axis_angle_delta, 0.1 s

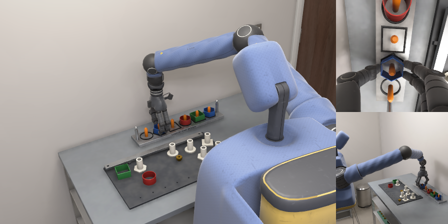R 914 13 848, -1 0 -100, -99 -13 1, 52, tips 0 -38 176, 15 37 178, -15 37 178. Base. Camera -563 487 1822, 82 -29 -50, -36 -93 -6

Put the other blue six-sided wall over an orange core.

position: 0.0 0.0 -0.1; gripper: 5.5; thumb: 0.0 -0.2 0.0; index: 0.0 0.2 0.0; middle: 0.0 0.2 0.0
